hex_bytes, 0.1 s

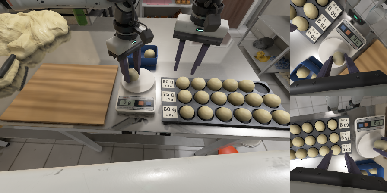R 148 307 335, 0 100 0, -95 0 32, 51. L -52 347 338, -1 100 0, -65 -1 -76, 48. Base. Head -4 56. Camera 419, 0 83 56, 100 0 0

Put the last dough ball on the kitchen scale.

8008008008008008009908337AC81D800800800A28800800800800800
